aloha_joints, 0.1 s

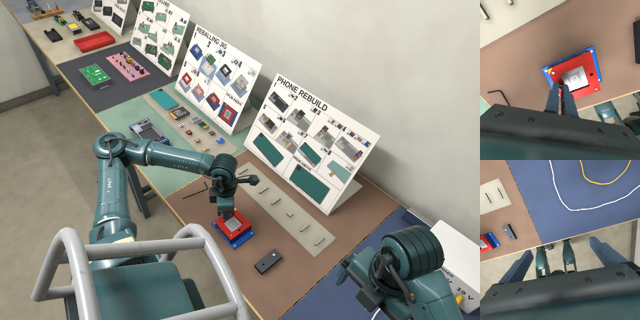R joints 114 34 -74 97 -64 115 -108, 393 -139 272, 0 0 -100, 0 -100 0, 110. L joints 110 71 -107 121 -84 88 -163, 376 300 52, 1 0 -100, -54 -84 0, 6. Torso joints 255. Base. Camera 74 -171 890, 41 55 -73, 81 -59 1
[1.920, 1.238, -1.866, 2.119, -1.461, 1.536, -2.853, 0.06, 1.992, 0.598, -1.294, 1.696, -1.120, 2.009, -1.890, 1.00, 0.255, 0.000, 0.000, 0.000]

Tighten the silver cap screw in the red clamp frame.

[1.920, 1.239, -1.865, 2.120, -1.461, 1.535, -2.848, 0.00, 1.992, 0.597, -1.294, 1.696, -1.119, 2.009, -1.890, 1.00, 0.255, 0.000, 0.000, 0.000]
